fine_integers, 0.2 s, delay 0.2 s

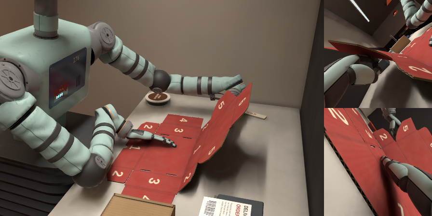R 302 154 764, 34 -4 -94, 90 29 31, 25, tips 45 87 63, 22 121 80, 3 129 85. L 526 276 858, 8 -63 -77, -9 77 -63, 0, tips 28 -65 79, 24 -92 101, 4 -34 54. Base. Camera 705 -836 1467, -31 84 -44, 94 35 0
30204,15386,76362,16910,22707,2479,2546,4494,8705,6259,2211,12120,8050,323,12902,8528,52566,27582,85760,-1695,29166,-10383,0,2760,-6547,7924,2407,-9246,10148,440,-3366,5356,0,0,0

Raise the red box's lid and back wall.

30074,15260,75294,16935,23047,1706,1098,4590,8599,6362,2506,10303,9564,582,11693,9663,47360,27454,86528,-1070,30296,-7646,0,2750,-6596,7992,2406,-9146,10248,444,-3409,5327,1,-11,-3
